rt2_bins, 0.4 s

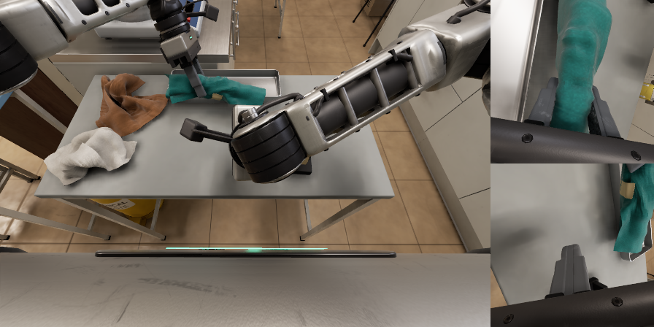R 340 13 904, 58 17 -80, 81 0 59, 0. L 506 108 891, -35 -31 -89, -93 0 36, 33. Base. Head 0 62. Camera 104 0 1252, 47 0 -88, 0 -100 0

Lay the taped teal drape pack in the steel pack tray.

0 128 128 128 128 128 128 255 153 124 130 128 98 129 185 128 128 128 128 128
